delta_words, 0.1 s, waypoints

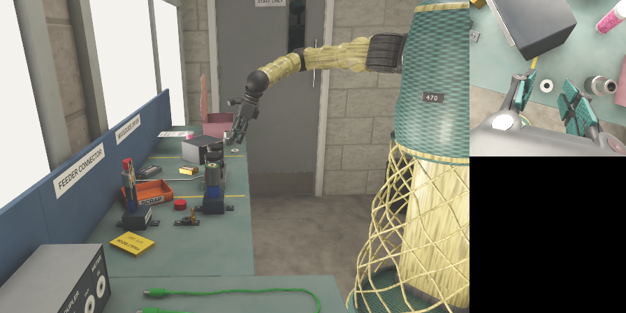R -5 380 1333, -38 93 -1, -1 0 100, 52. Base. Camera 449, -1 33 94, 100 3 0

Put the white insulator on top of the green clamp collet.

R left 3 down 8 away 1 tipaway 0 B500500500
